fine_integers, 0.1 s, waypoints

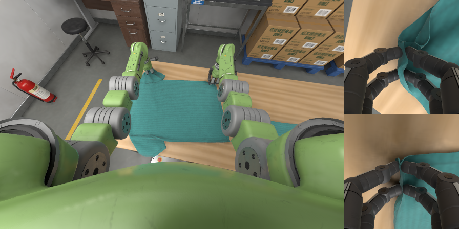R 674 -300 814, 0 1 -100, -100 -3 0, 0, tips 18 -9 144, 18 7 143, -18 8 143, -18 -6 143. L 776 175 834, 37 -3 -93, -90 -26 -35, 0, tips 18 9 145, 18 -6 143, -18 -8 144, -18 8 144. Base. Head 0 66. Camera 95 0 1512, 40 0 -91, 0 -100 0
67358,-30019,81351,-22514,21844,95,0,1849,-876,14385,1842,677,14260,-1842,771,14321,-1842,-603,14323,77644,17537,83397,-22962,17719,-4688,0,1840,935,14466,1842,-637,14313,-1842,-771,14415,-1842,757,14408,0,0,0,8,11517

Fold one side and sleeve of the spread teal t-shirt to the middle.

67257,-30049,81767,-22519,21847,88,0,1849,1228,13181,1842,-2152,12518,-1842,-2217,12474,-1842,2385,12401,77335,17479,84731,-22902,17929,-4639,0,1848,-1336,13158,1842,2372,12404,-1842,2411,12374,-1842,-2326,12378,-8,14,-1,124,11332
